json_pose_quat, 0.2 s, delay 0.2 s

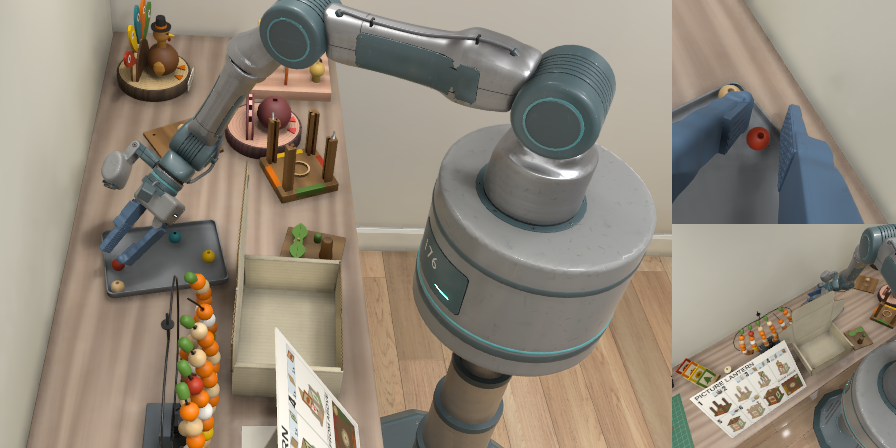R 638 -357 57, 73 30 -61, 48 -86 16, 29. Base. Camera 734 757 1218, -32 -64 -70, -93 35 10
{"arm": {"position": [0.638, -0.357, 0.057], "rotation": [0.042, -0.859, -0.261, -0.438], "gripper": 0.029}, "base": [0.000, 0.000, 0.000]}

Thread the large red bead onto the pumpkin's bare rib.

{"arm": {"position": [0.637, -0.357, 0.045], "rotation": [0.068, -0.854, -0.277, -0.435]}}
